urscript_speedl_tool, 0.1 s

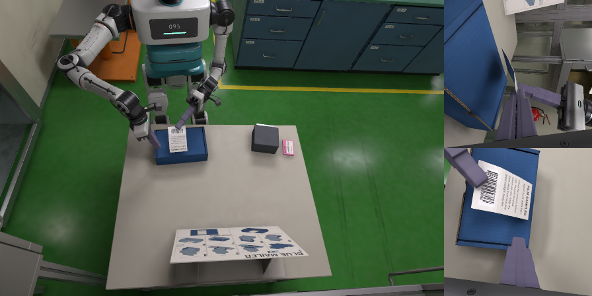R -187 962 560, 28 96 -9, 13 -14 -98, 0. L -102 949 652, -51 20 -84, 4 -97 -25, 0. Base. Camera 1885, 8 86 50, 100 -9 0

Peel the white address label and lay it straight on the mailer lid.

speedl(in_tool([0.000, 0.000, 0.000, 0.00, 0.00, 0.00]), a=5) # right
rq_move(255) # right
speedl(in_tool([-0.008, 0.001, 0.006, 0.00, 0.00, 0.00]), a=5) # left
rq_move(255) # left
set_base([0.000, 0.000, 0.00])
